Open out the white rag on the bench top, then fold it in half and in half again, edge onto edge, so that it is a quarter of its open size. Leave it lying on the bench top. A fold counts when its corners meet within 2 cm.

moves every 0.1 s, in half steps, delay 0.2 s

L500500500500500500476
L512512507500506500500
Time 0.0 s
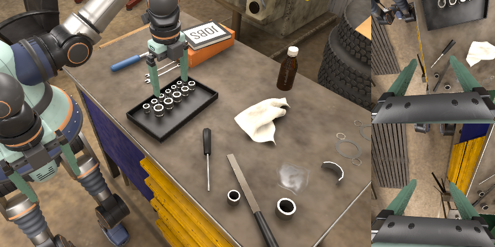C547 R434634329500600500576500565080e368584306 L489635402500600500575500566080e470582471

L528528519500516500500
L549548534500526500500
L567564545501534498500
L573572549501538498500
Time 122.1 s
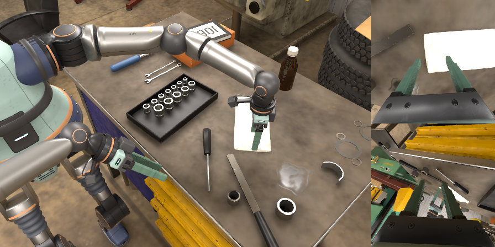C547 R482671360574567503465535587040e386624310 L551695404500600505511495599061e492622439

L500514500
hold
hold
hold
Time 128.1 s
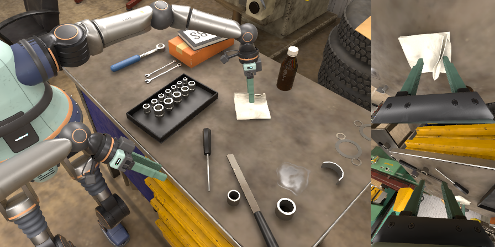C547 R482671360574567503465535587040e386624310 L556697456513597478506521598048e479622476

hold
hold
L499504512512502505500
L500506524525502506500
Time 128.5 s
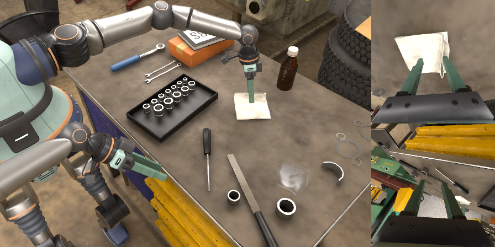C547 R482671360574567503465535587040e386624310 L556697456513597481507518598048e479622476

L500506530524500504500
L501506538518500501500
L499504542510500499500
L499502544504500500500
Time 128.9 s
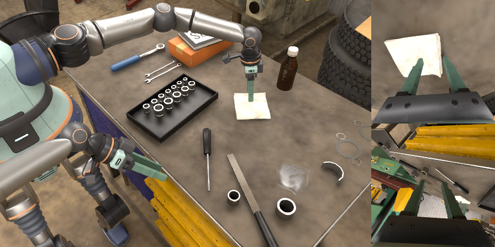C547 R482671360574567503465535587040e386624310 L556698462510599496507503600048e481623473

L501500544
L501496542
L500484532
L500468524
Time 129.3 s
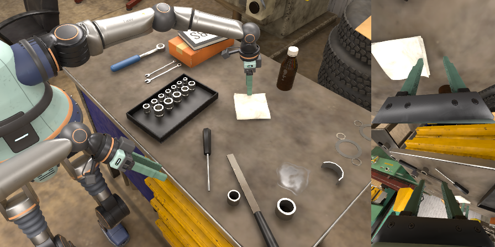C547 R482671360574567503465535587040e386624310 L556698471510599499507500600048e480623474

L501452516
L499448510
L498466504
hold
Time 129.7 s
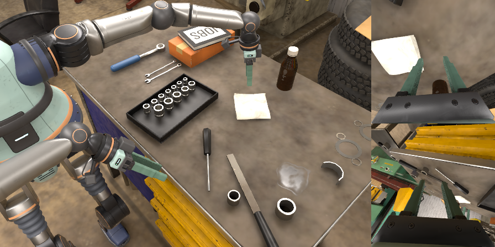C547 R482671360574567503465535587040e386624310 L557690476510599499507500600048e479622475

hold
hold
L486494501497508490532
L470488502496514480500
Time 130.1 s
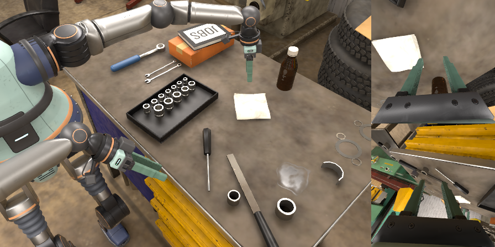C547 R482671360574567503465535587040e386624310 L556687476510599499507500600048e479621476

L456480505494520472500
L448478502492524469500
L440478503489528465500
L432476501487532459500
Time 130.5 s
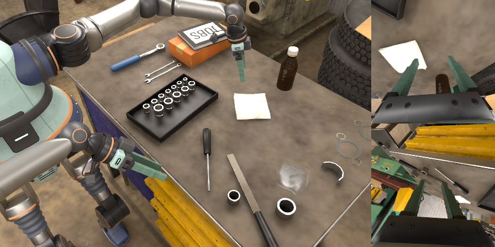C547 R482671360574567503465535587040e386624310 L549685476525597493519502598076e467619490

L426474502487534457500
L434478499489530463500
L452486498492524473500
L474494498495514486500
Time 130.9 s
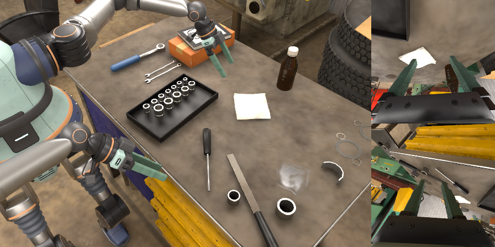C547 R482671360574567503465535587040e386624310 L534680477549584476541501591080e438619505

hold
L500500500
L502500500500500500500
hold
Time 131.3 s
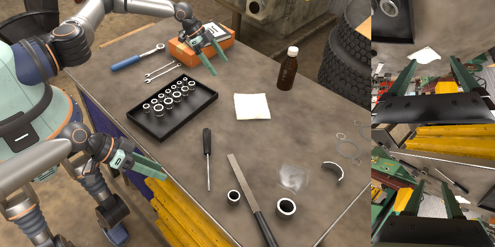C547 R482671360574567503465535587040e386624310 L529678476555578469549500587080e426623508

hold
hold
hold
hold
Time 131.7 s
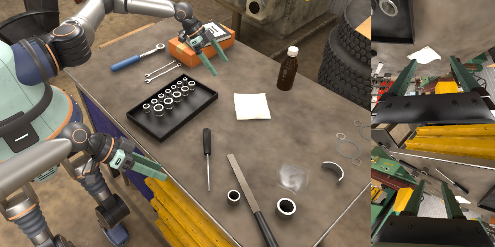C547 R482671360574567503465535587040e386624310 L529678476555578469549500587080e426624508

hold
hold
hold
hold
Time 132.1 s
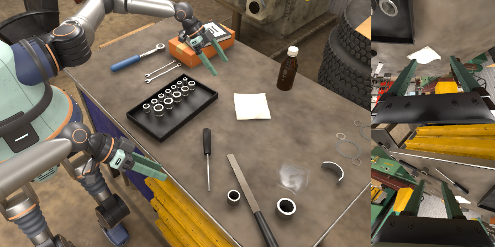C547 R482671360574567503465535587040e386624310 L529678476555578469549500587080e426624508

done
